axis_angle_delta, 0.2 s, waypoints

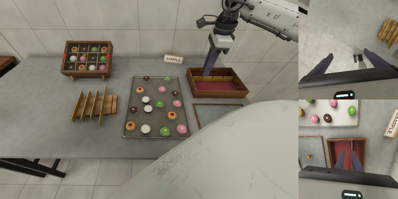R 375 -511 80, 0 -1 -100, 72 -69 1, 24. L 484 290 202, 0 0 -100, 0 -100 0, 128. Head -33 49. Camera 135 -43 410, 55 -36 -76, -55 -84 0

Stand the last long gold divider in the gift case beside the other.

right position: 1.6 6.1 1.0; rotation: 0.00 0.00 -1.00 10.3
left position: 0.1 0.0 0.0
head: 0.3 0.0
